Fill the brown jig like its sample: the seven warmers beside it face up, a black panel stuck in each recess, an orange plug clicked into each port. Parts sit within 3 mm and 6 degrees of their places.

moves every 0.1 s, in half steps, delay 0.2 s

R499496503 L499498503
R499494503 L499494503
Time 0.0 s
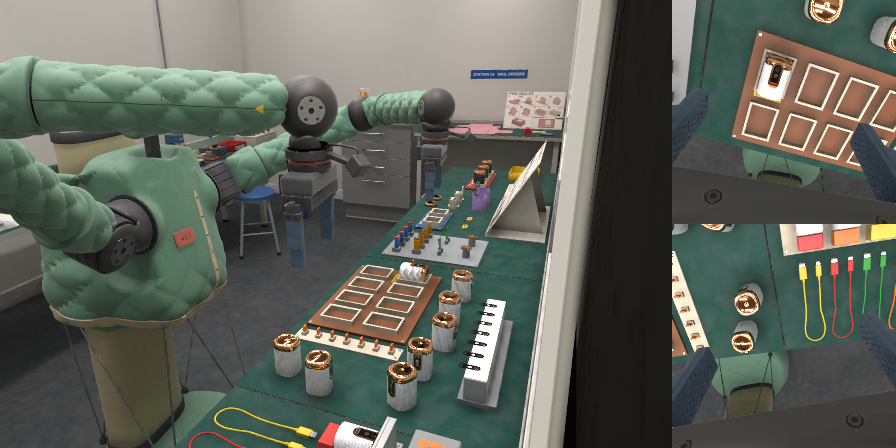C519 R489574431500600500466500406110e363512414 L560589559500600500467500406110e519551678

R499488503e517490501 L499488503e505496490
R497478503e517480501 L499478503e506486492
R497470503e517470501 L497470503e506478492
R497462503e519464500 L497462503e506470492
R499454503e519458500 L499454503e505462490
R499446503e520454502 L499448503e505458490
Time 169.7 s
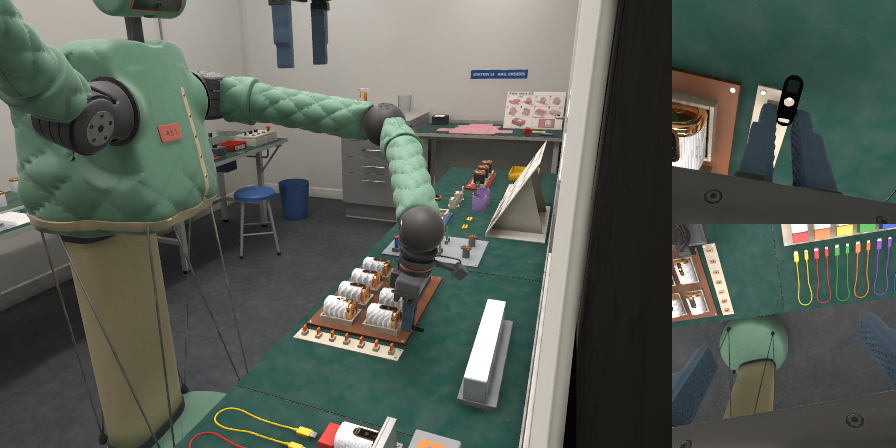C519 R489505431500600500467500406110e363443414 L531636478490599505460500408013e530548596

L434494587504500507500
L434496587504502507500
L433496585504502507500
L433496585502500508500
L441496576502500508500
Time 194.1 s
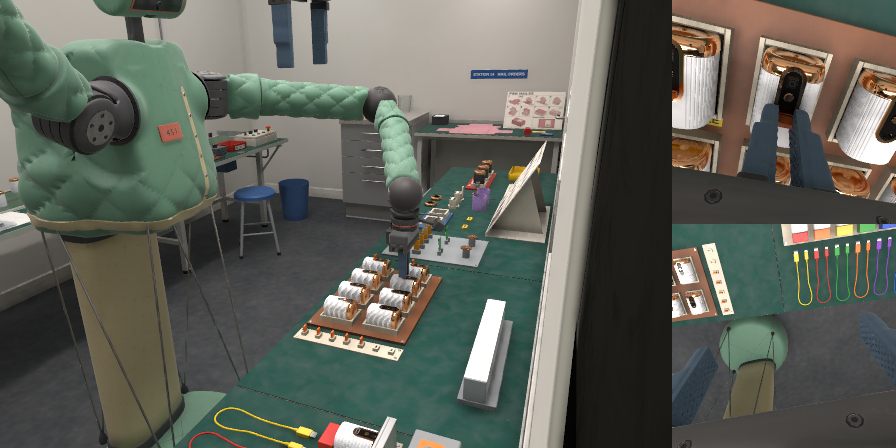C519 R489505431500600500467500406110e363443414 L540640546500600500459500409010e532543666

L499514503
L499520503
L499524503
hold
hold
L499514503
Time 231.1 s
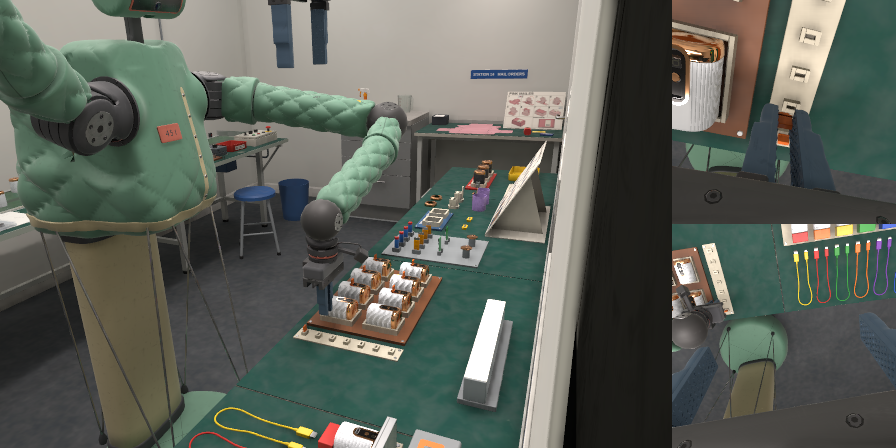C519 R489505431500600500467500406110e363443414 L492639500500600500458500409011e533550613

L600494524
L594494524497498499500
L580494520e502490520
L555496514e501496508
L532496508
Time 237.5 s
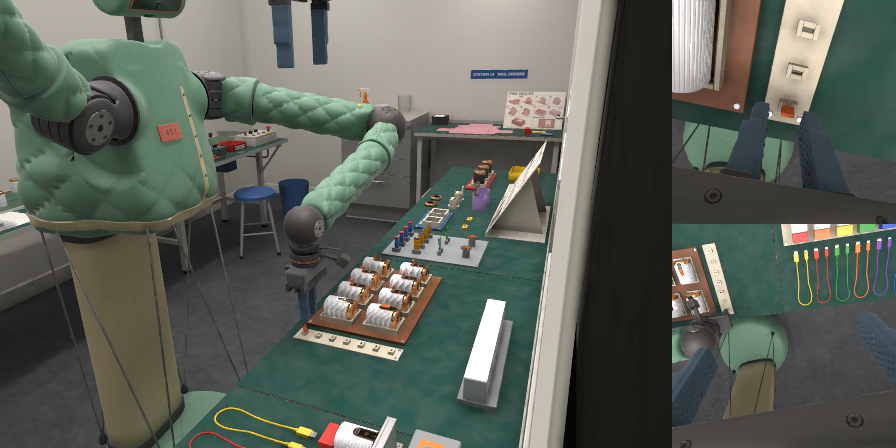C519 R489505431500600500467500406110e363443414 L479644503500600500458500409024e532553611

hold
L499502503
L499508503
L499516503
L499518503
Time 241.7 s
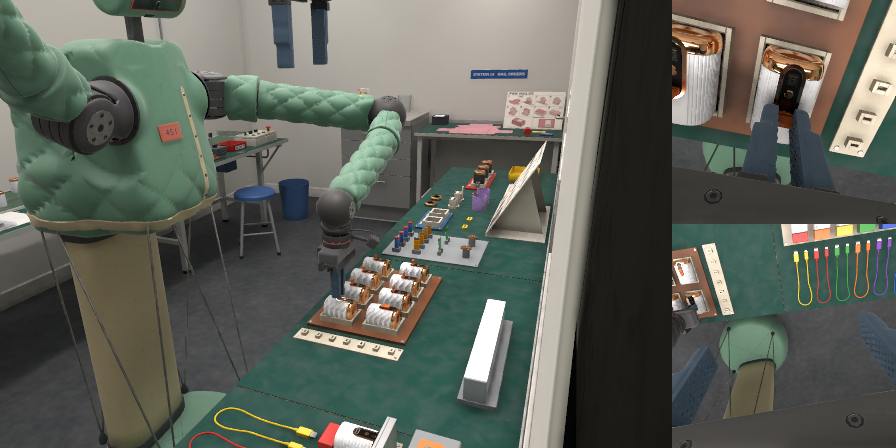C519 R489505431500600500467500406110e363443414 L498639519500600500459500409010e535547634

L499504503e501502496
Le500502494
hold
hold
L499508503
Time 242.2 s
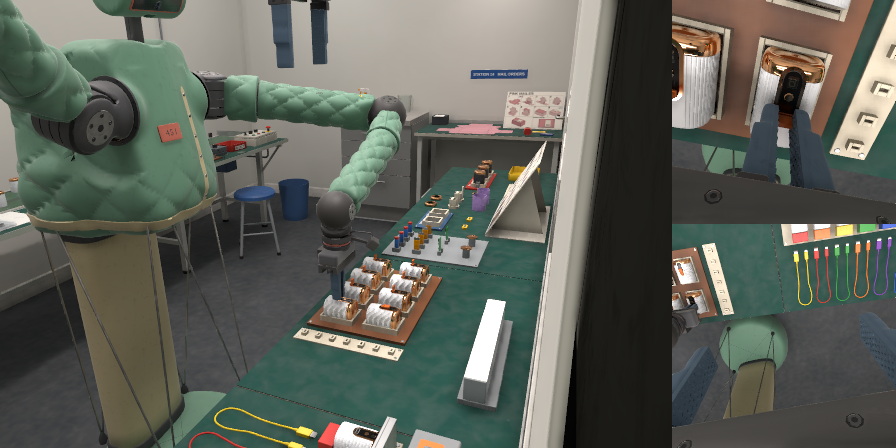C519 R489505431500600500467500406110e363443414 L497640519500600500459500409010e535547633

L499514503
L499520504
L499524504
L499526503
L499522503
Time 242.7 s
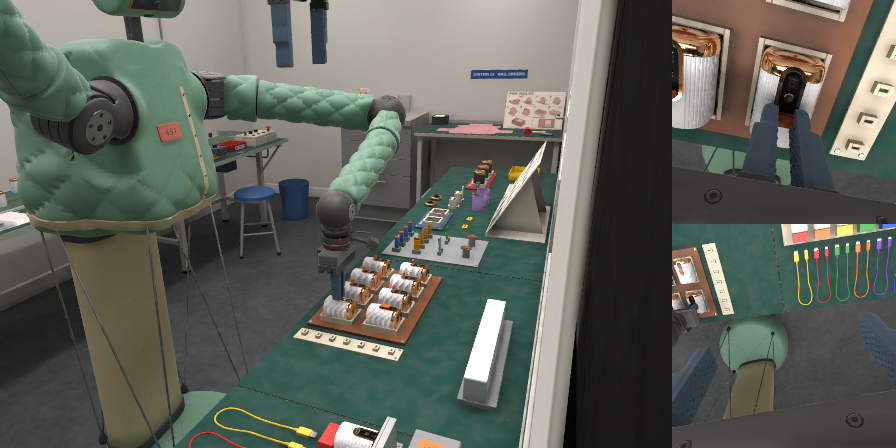C519 R489505431500600500467500406110e363443414 L497640519500600500459500409010e535547633

L499514504
L499506504
L499500503
L499492503
L499490503
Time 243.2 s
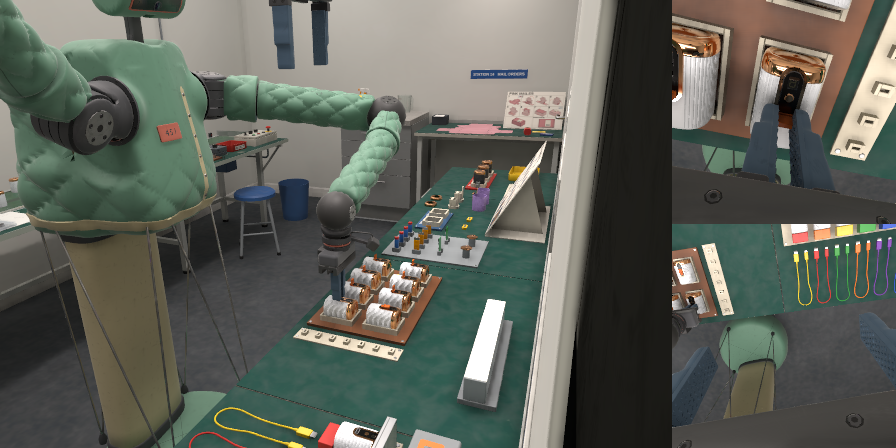C519 R489505430500600500466500406110e363443414 L498641519500600500459500409010e535547633

L497490503
hold
hold
hold
hold
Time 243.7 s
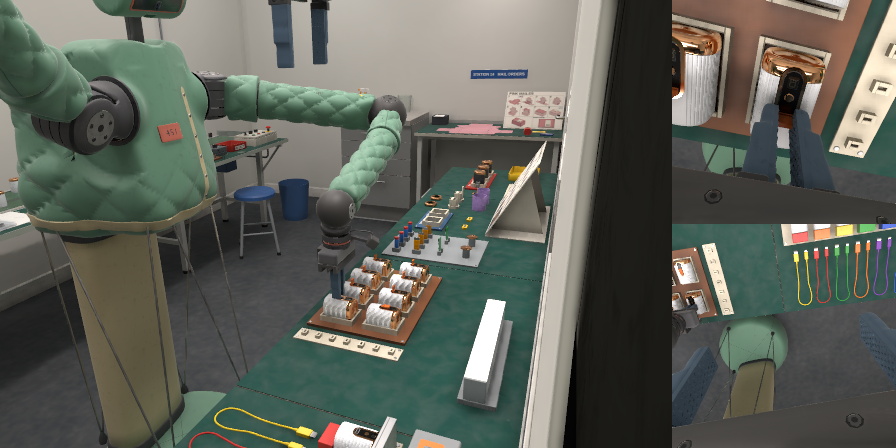C519 R489505431500600500467500406110e363443414 L497640519500600500459500409010e535547633

L499500503
L499502503
L497504503
L497502503500500500513
L499500503
hold
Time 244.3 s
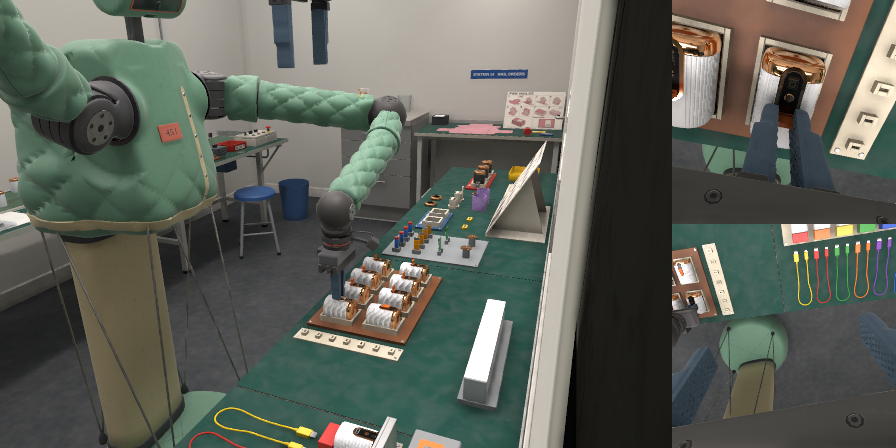C519 R489505431500600500467500406110e363443414 L497641519500600500459500409010e535547633

hold
hold
hold
hold
L499490503501500502500
L501482502502500508500
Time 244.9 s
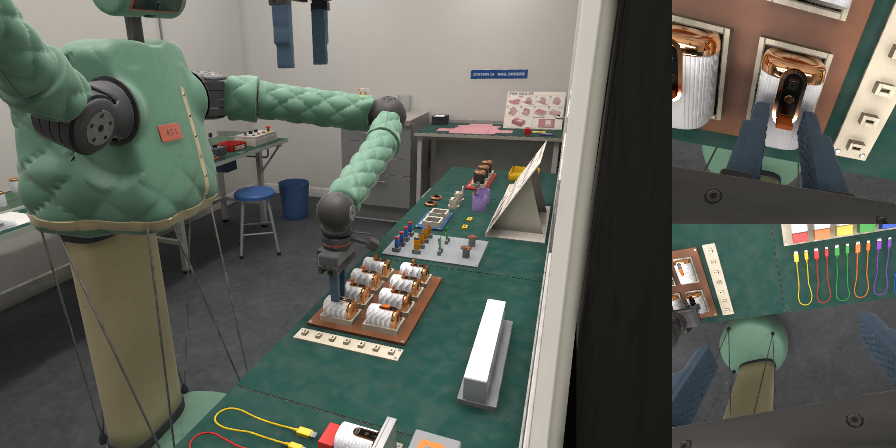C519 R489505431500600500467500406110e363443414 L497641519500600500459500409023e535547633

L508478499508500516500
L515478495510500524500
L527482487512498530500
L537490484516498535500
L541494482516498537500
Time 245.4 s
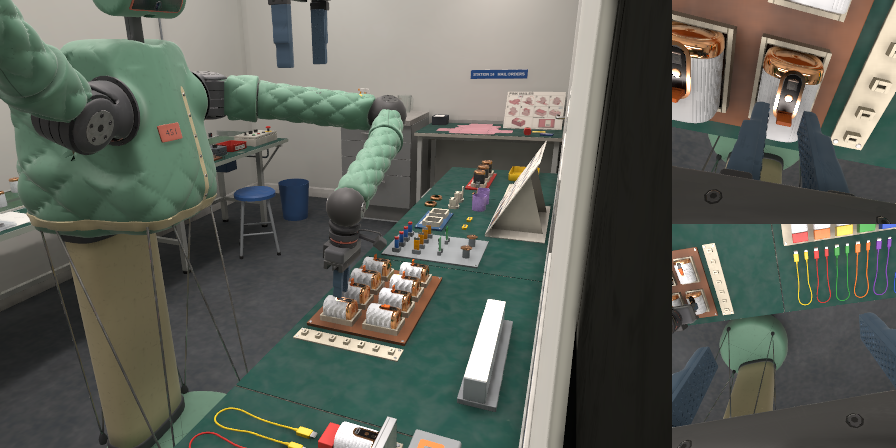C519 R489505431500600500467500406110e363443414 L499637518489599505459500409023e535547633

L544496481516498537500
L544496481516498535500
L544496481516496535500
L542494482514496535500
L544496481514498535500
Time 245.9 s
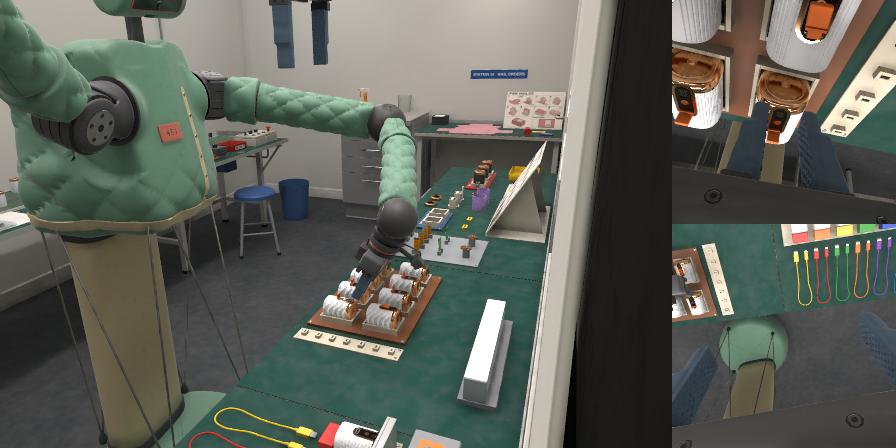C519 R489505431500600500467500406110e363443414 L510636513458589518461500408023e534553625

L546494481514498535500
L544494481516498535500
L539494483513498534500
L533494485511498528500e476526420
L522494491508500518500e481512435
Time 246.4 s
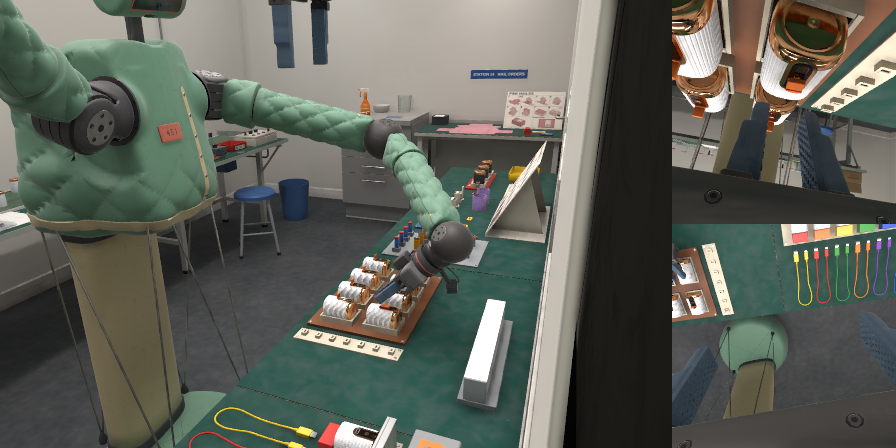C519 R489505431500600500467500406110e363443414 L524635507429564528463500407023e529564608

L515494495506500511500e486502444
hold
L501496502
hold
hold
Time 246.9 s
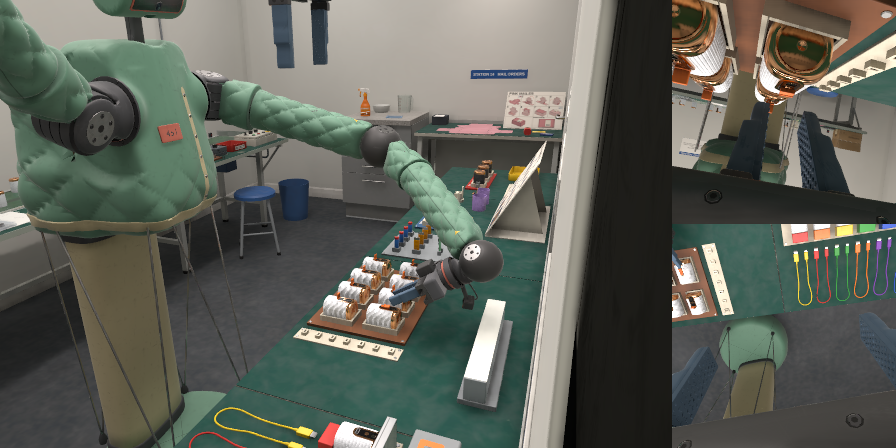C519 R489505431500600500467500406110e362443414 L529634505421553530464500407023e528564601

L497502503500498500500
L493506504500496500500
L490510508500496500500
L486510509500496500500
L484510509
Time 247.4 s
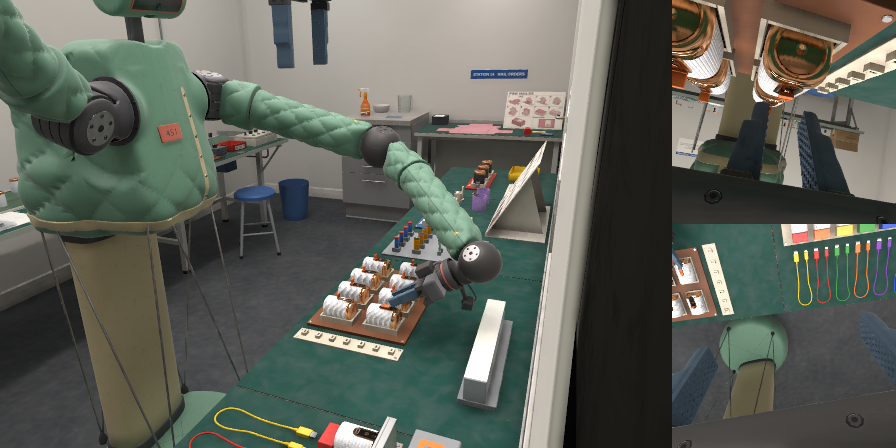C519 R489505431500600500467500406110e363443414 L528636505420553529466500406023e528564601

L485506507
L489504506
L491502505
hold
hold
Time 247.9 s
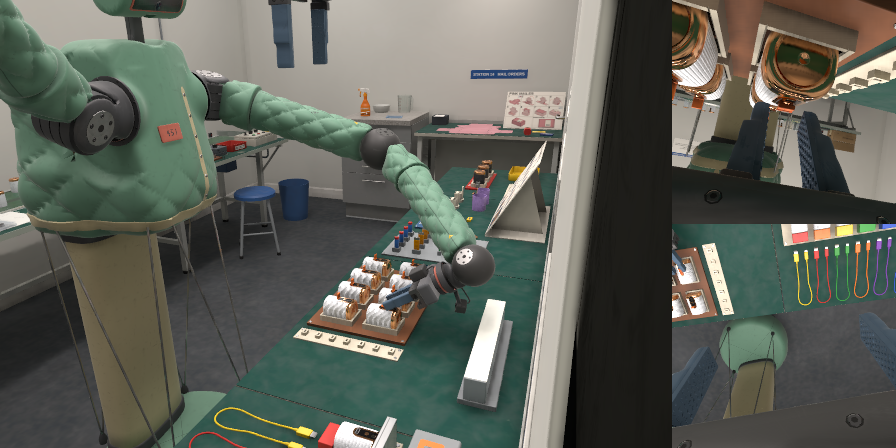C519 R489505431500600500467500406110e362443414 L525638506420553528467500406023e528566604

L497498503
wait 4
L499496503498500501476
hold
hold
L499498503
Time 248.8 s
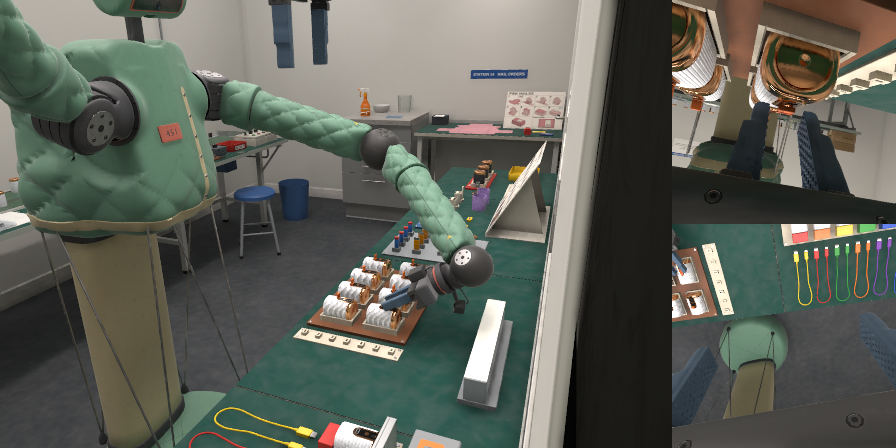C519 R489505431500600500467500406110e363443414 L524639506420553528467500406023e528567604

hold
hold
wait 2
L499494503498500494500
L497488503496500487500
L497484503493500479500
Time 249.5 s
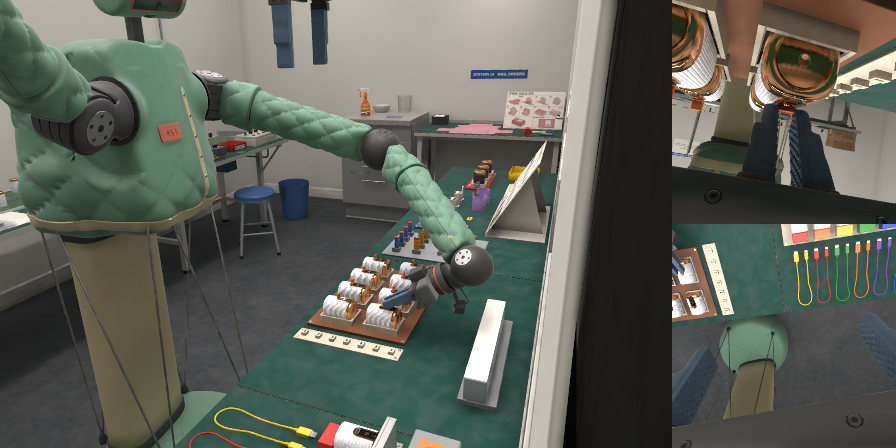C519 R489505431500600500467500406110e363443414 L524639506420553528467499406010e528567604

L497484503491502471500
L497486505488502468500e514458517
L497490503486502465500e513460519
L497492503486502465500e511464520
L497492503486502465500
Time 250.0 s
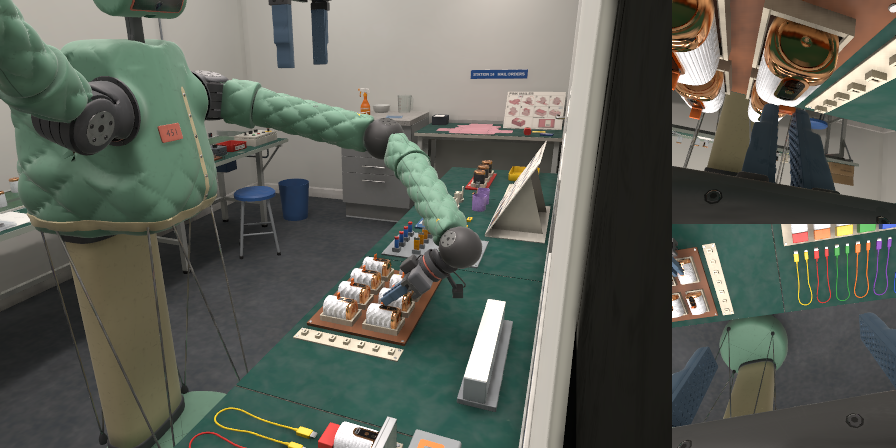C519 R489505431500600500467500406110e362443414 L524636507432569524466500406010e531558611

L497492503486502465500
L497494503486502465500
L495494504486502465500
L497494505486502465500
L495496504487502466500
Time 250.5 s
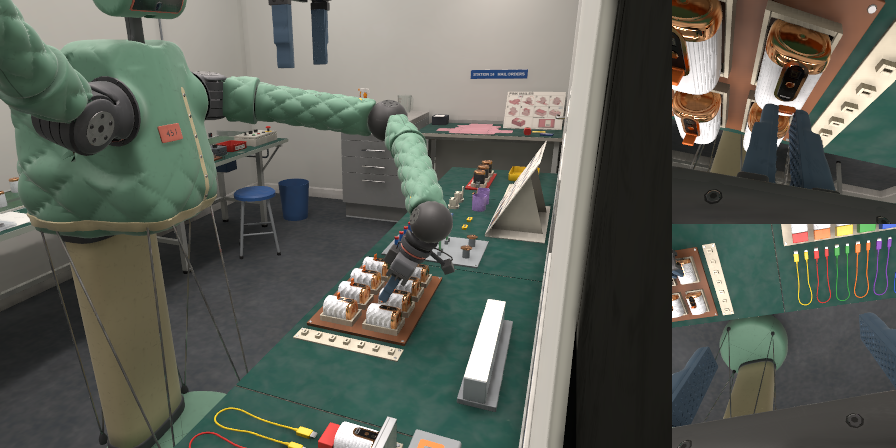C519 R489505431500600500467500406110e363443414 L523635507459590516464500407010e534548619

L495496504487502466500
L495496504484502465500
L497496505484502465500
L497498503484502465500e501476504
L495498504486502465500
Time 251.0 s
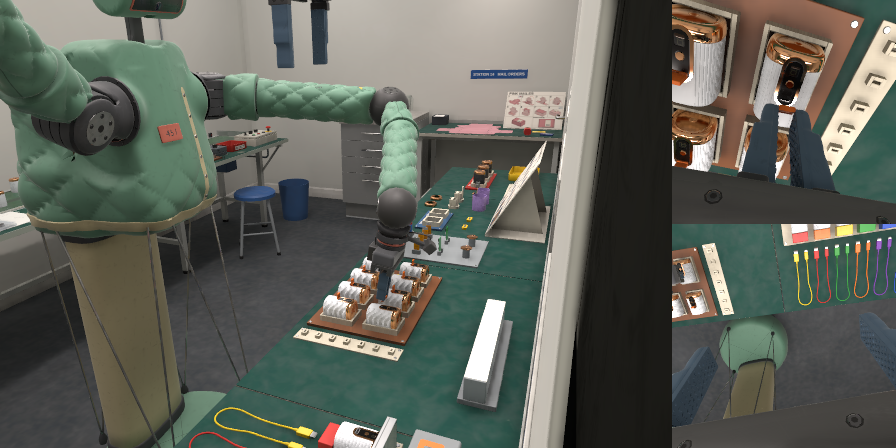C519 R489505431500600500467500406110e363443414 L522635507489599504463500407010e536539625

L495498504486504465500
L495502504484504465500
L497500505484502465500
L497500505485502467500
L495504504486502471500
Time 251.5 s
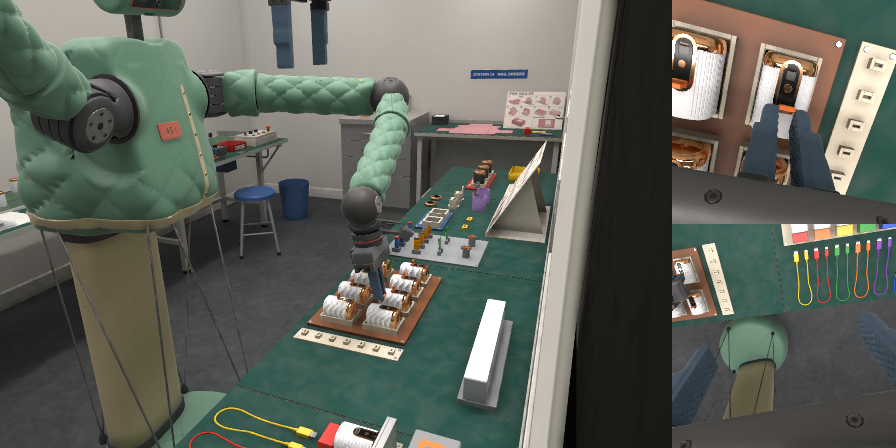C519 R489505431500600500467500406110e363442414 L522635508521597491460500408010e536533627

L495506504487502473500
L497506503491500480500
L499504503494500487500
hold
hold
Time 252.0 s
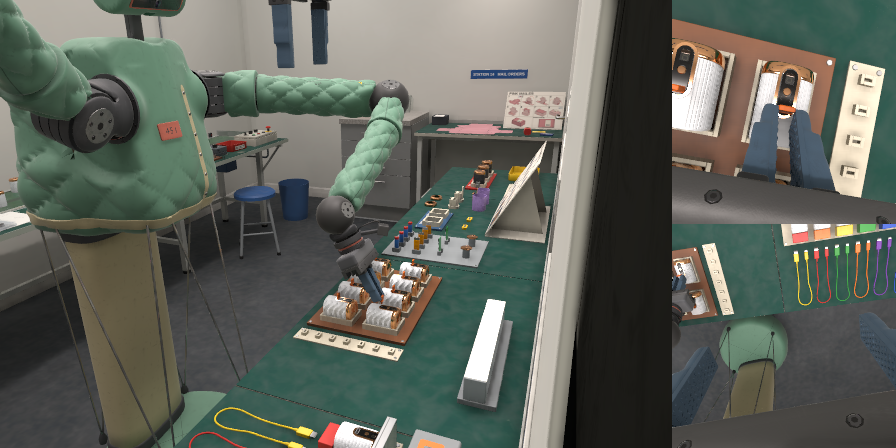C519 R489505431500600500467500406110e363442414 L521637508545587479459500409010e536536627

hold
L497500503
L497504503
L499504503
L499502503
L499502503
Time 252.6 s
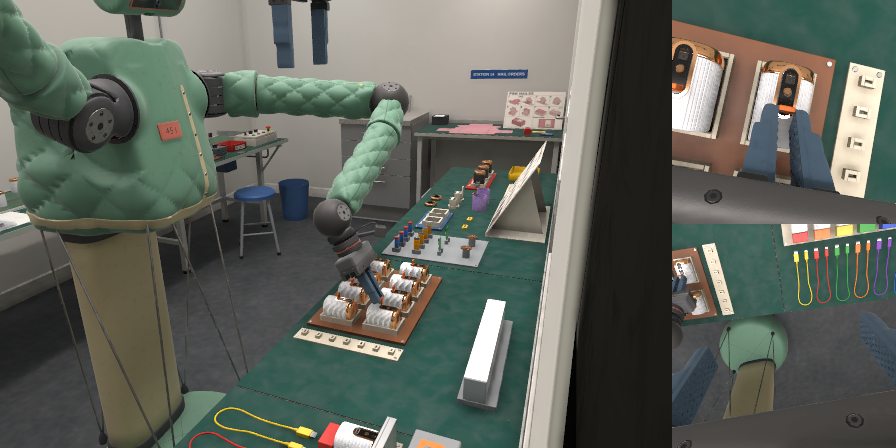C519 R489505431500600500467500406110e363442414 L521638508547586479459500409010e536537627

L499502503
L499502503
L499502503
hold
L499500503
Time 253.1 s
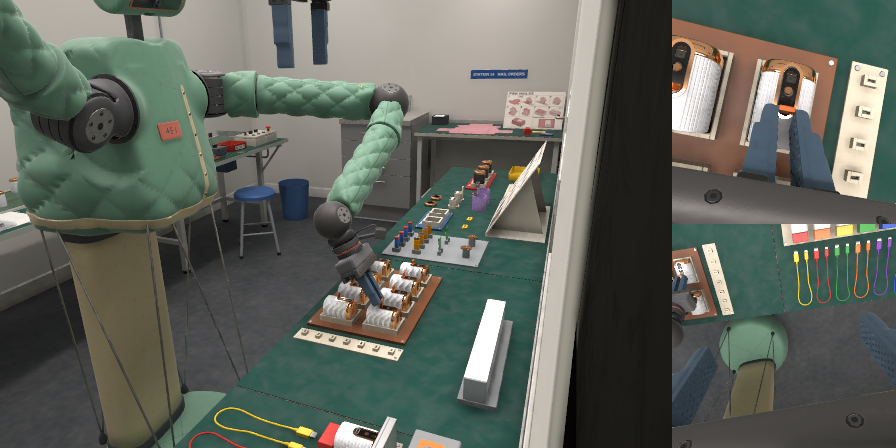C519 R489505431500600500467500406110e363442414 L521639508546586479459500409010e536538627

hold
hold
hold
L499498503500500500510
hold
hold
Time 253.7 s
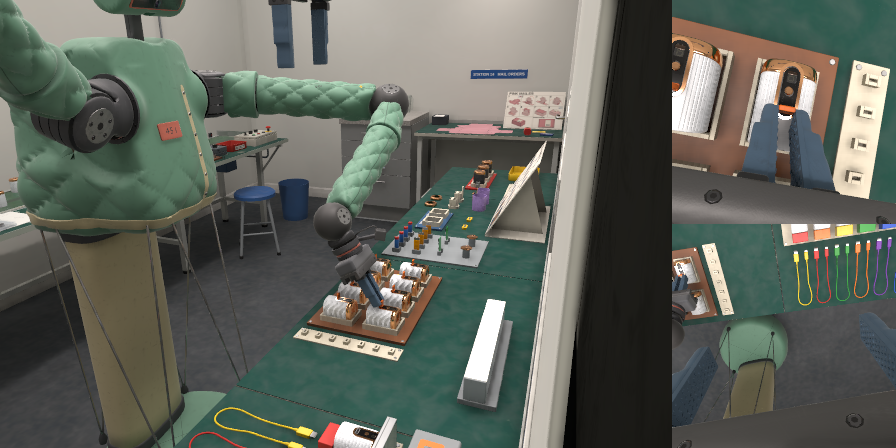C519 R489505431500600500467500406110e363442414 L521640508546586479459500409010e536538626

hold
L499496503504500505500
L501496502508500516500
L502496499511500526500
L502496499514500531500
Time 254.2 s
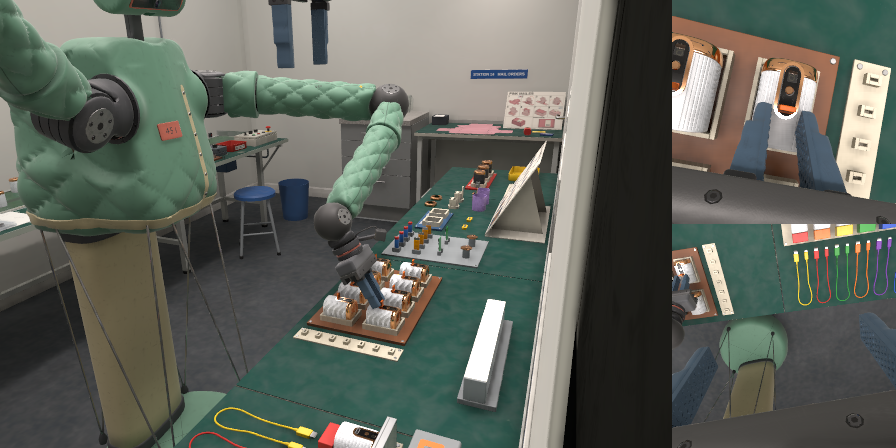C519 R489505431500600500467500406110e363442414 L521640508545587479459500409020e536538626

L503496501515500533500
L503498501516500535500
L503500501515500533500
L502500499514500531500
L500498500511500526500
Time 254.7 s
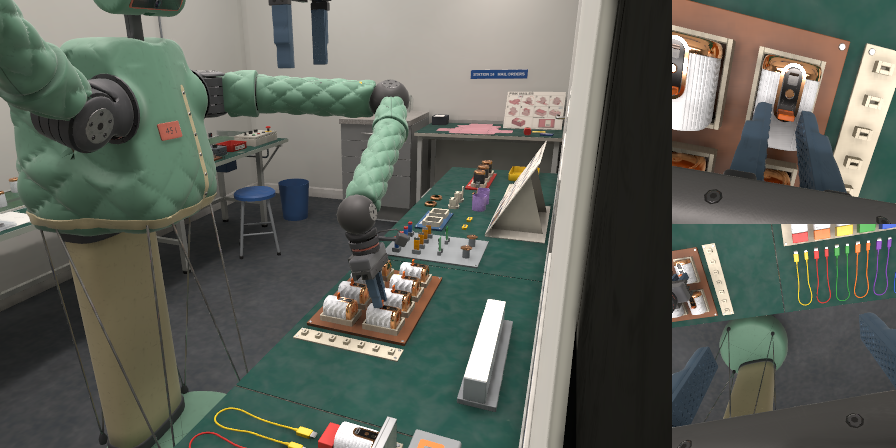C519 R489505431500600500467500406110e363442414 L522640508520598491459500409020e536535626

L499498503508500516500
L499498503503500510500
hold
hold
hold
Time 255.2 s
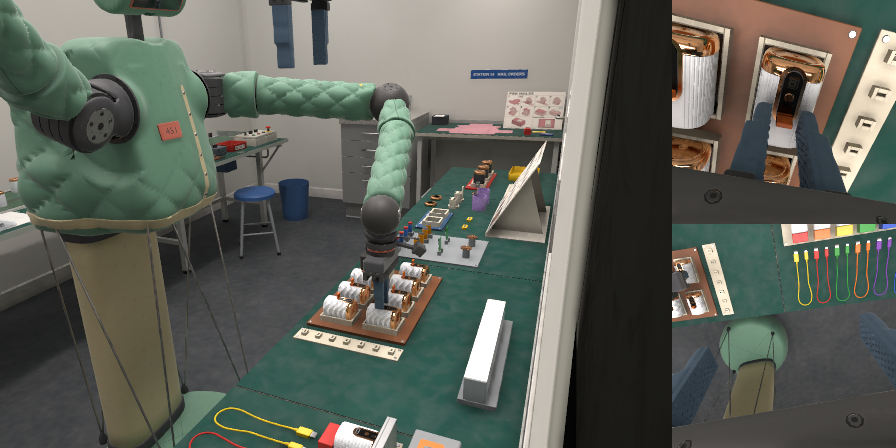C519 R489505431500600500467500406110e363442414 L522640507500600500459500409020e536537624

L499498503500500500479
hold
hold
hold
hold
hold
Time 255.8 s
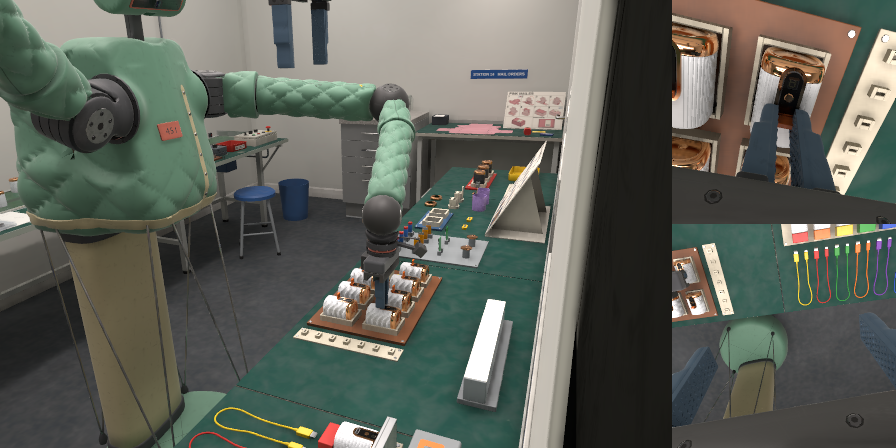C519 R489505431500600500467500406110e363442414 L522640507500600500459499409011e536538624

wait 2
L499506503
L499516503
L499524504
L499528503
L499530503
L499528504
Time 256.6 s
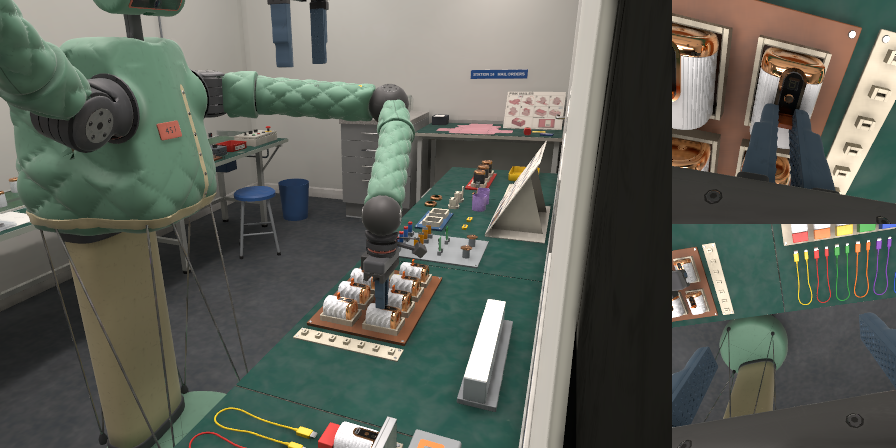C519 R489505431500600500467500406110e363442414 L522641507500600500459500409010e536538624

L499518504500500500500
L499508504
L499500503e499500492
L499494503
L497490503
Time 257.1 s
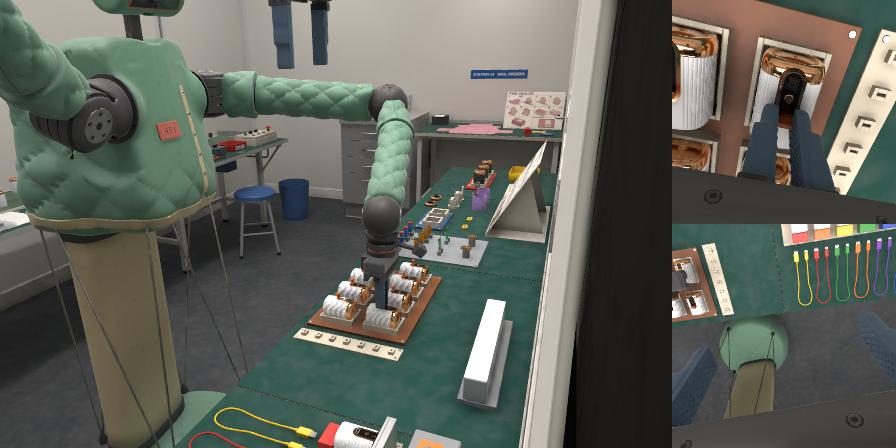C519 R489505431500600500466500406110e364442414 L522641507500600500459500409010e536538624

L497488505
hold
hold
hold
hold
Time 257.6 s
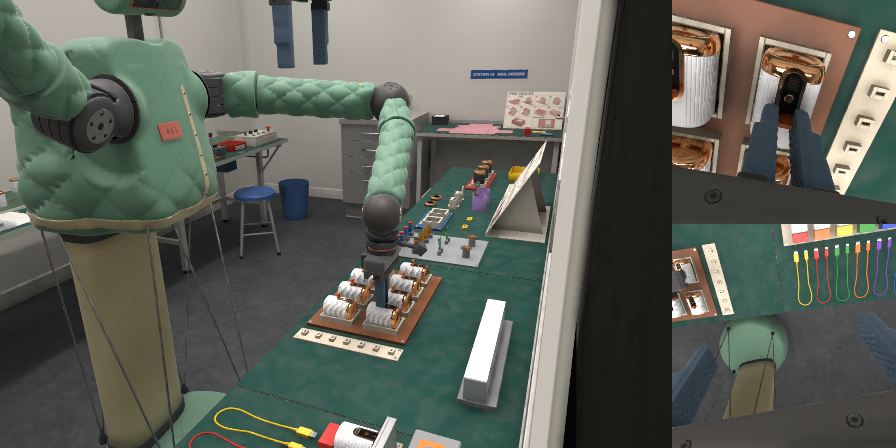C519 R489505431500600500467500406110e363442414 L522639508500600500459500409010e536537625

L498500501
L498502501
L499502503
L499502504500500500513
hold
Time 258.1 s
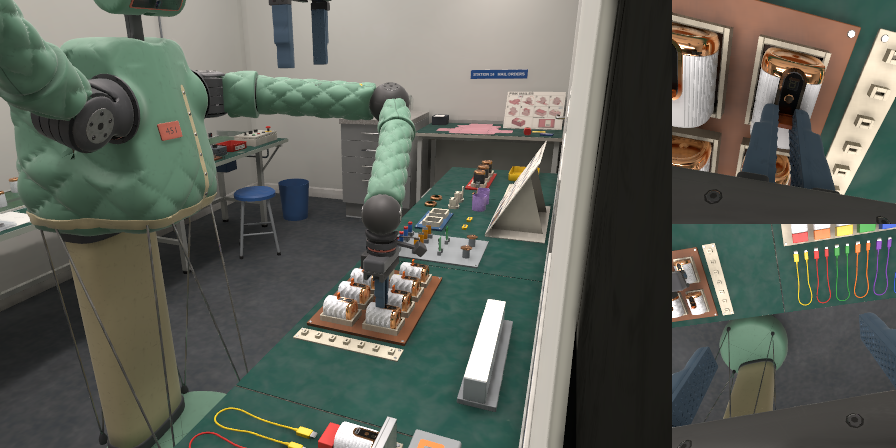C519 R489505431500600500467500406110e363442414 L522640507500600500459500409010e536537624

hold
hold
hold
hold
hold
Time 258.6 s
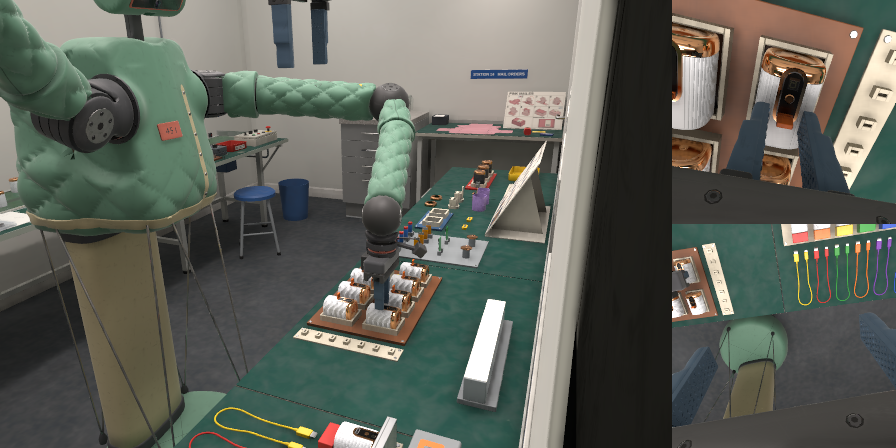C519 R489505431500600500467500406110e363442414 L522641508500600500459500409023e536537624

L499488503
L499476503
L493456504
L485438507500500500540
L471422514500500500540
L455418523500500500540
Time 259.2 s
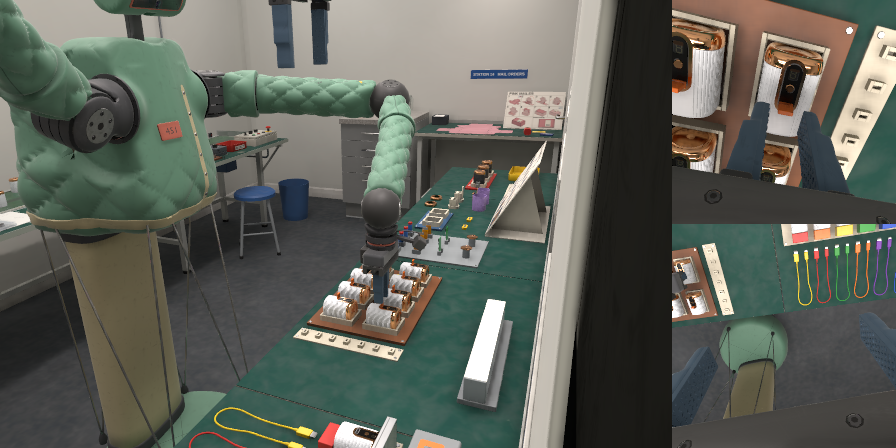C519 R489505431500600500467500406110e363442414 L522635508500600500459500409023e536535625

Re521502499 L440420530500500500540e501456516
L431420533500500500520
L427420534
L427420534
L435430532
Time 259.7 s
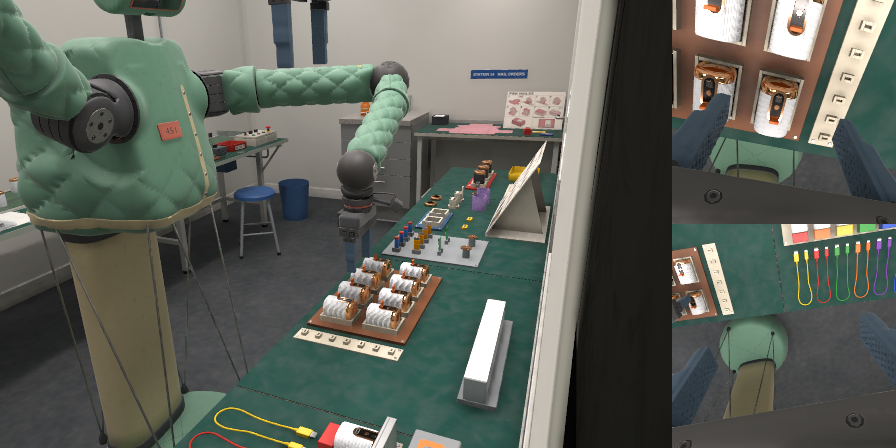C519 R489505431500600500467500406110e363442414 L508614514500600500459500409080e536523631

L442438529
L457456523e497474505
L473472515e498484501
L487486506
hold
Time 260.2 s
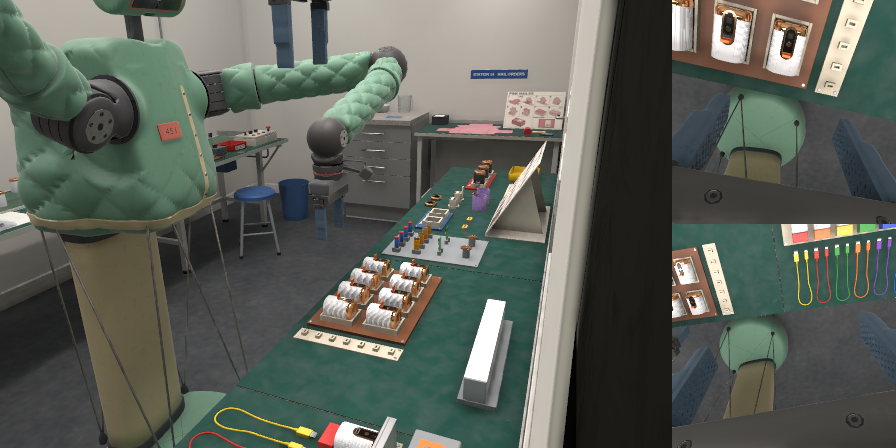C519 R489505431500600500466500406110e363443414 L494599521500600500459500409080e535512635

hold
hold
hold
hold
hold
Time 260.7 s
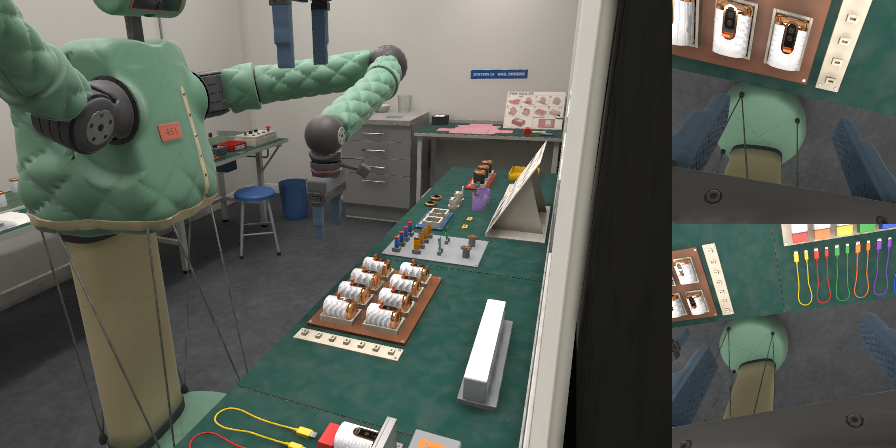C519 R489505431500600500467500406110e363443414 L493598521500600500459500409080e535511635

hold
hold
hold
hold
hold
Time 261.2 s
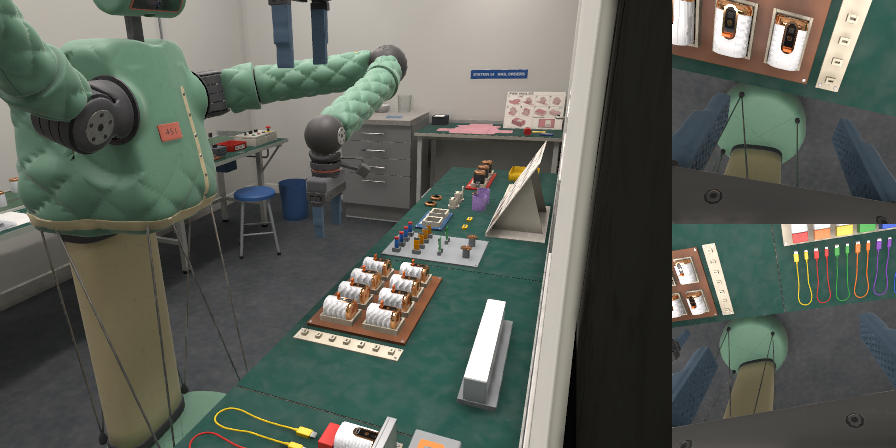C519 R489505431500600500467500406110e363443414 L493598521500600500459500409080e535511635

done
